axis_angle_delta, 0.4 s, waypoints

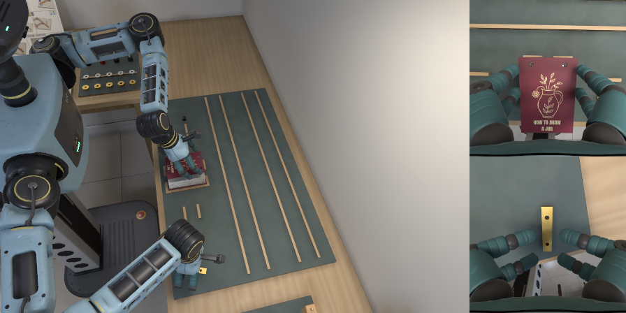R 362 -360 839, 0 0 -100, -35 -94 0, 25, tips 19 -20 109, 19 21 109, -19 20 109, -19 -20 109. L 414 -47 893, 39 1 -92, 0 -100 0, 74, tips 19 45 131, 19 -45 131, -19 -48 131, -19 48 131. Base. Camera 384 -607 1711, 17 55 -82, 97 -23 5

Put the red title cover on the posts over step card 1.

right position: 0.1 0.1 -2.4; rotation: 0.11 0.10 -0.99 0.5; thumb: 0.0 0.0 0.0; index: 0.0 0.0 0.0; middle: 0.0 0.0 -0.1; ring: 0.0 -0.1 0.1
left position: -0.1 0.0 -0.8; rotation: -0.66 0.13 -0.74 0.7; gripper: 7.5; thumb: 0.0 0.0 0.0; index: 0.0 0.0 0.0; middle: 0.0 1.5 0.0; ring: 0.0 -1.5 0.0
base: 0.0 0.0 0.0
